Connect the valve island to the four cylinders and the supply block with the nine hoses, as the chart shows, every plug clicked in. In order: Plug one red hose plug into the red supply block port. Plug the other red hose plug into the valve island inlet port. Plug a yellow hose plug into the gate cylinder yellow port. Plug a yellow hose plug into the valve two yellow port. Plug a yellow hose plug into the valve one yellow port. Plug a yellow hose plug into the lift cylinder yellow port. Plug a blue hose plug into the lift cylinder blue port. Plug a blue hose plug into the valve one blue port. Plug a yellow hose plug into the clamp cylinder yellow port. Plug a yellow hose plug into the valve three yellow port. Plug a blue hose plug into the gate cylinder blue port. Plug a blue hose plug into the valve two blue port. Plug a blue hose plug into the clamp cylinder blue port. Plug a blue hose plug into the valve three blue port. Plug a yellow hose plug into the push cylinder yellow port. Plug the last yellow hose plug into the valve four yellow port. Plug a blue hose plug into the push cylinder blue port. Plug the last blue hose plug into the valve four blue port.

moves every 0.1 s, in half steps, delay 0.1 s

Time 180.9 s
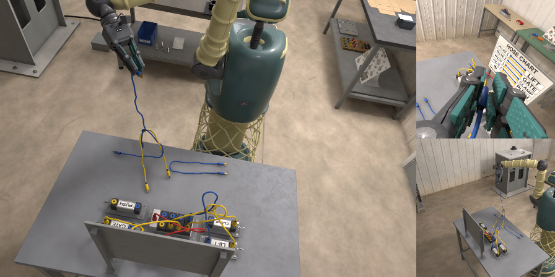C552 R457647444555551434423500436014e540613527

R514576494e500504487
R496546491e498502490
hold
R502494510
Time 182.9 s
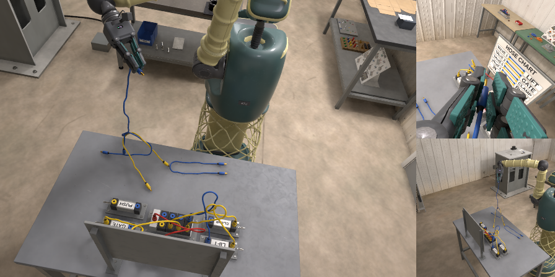C552 R457651441552548430420500440014e538613525

R461416440487524491500e490504484
R464414439484524492500e492504485
R467406445484524492500e500510464
R479372467e500510464
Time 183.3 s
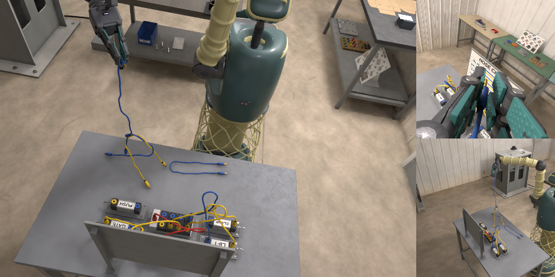C552 R448632428542538418411500454014e535614520

R496366487496506500500e490502488
R502500501e508504493
R503648504e524510479
R501572494e511504492
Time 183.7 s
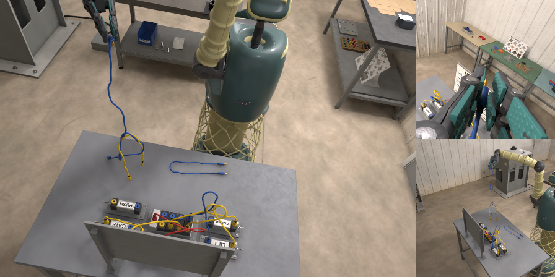C552 R447623426538535414409499459014e537616516

R499384493e479492514
R503362508e477492515
R507534513e509502496
R503640499e524510483
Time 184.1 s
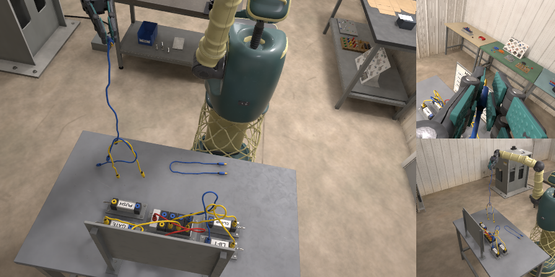C552 R447614426538536415409499458014e536615517

R497522487e501502498
R497350496e470492516
hold
R508522511e510502498
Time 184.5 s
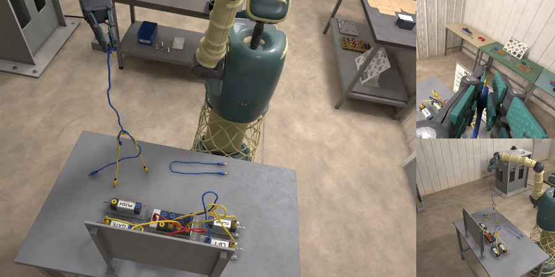C552 R446614424539535415409500458014e534615518

R504594493e522504491
R496560489
R499512502
hold
